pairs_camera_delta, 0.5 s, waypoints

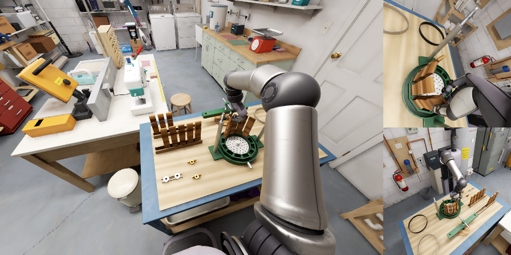R 209 -39 641, -20 56 81, 76 61 -23, 5, tips 13 18 105, 19 36 99, 4 35 95, -8 34 56. Base. Head -16 47. Camera 1499, 0 -68 -73

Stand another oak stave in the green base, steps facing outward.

position x=+0 y=+13 z=+13 rotation rx=+0.1 ry=+0.0 rz=+0.0 grip=-5 thumb thumb_x=+0 thumb_y=+9 thumb_z=-2 index index_x=-2 index_y=-4 index_z=-2 middle middle_x=+0 middle_y=-3 middle_z=-2 ring ring_x=+0 ring_y=+0 ring_z=+0 | base forward=+0 left=+0 turn_left=+0.0
